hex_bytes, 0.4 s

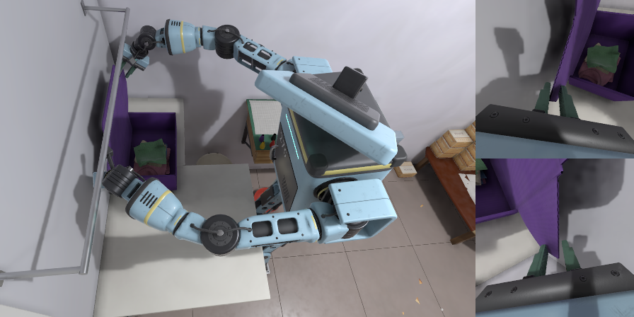R -380 857 984, -58 81 -9, -81 -59 -8, 29. L -316 865 475, -44 76 48, 89 30 33, 18. Base. Camera 1139, 11 82 56, 99 -13 0

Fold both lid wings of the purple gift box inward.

7FB7D97E48167D487FC797FB82D7EB8487D779CD65800800800
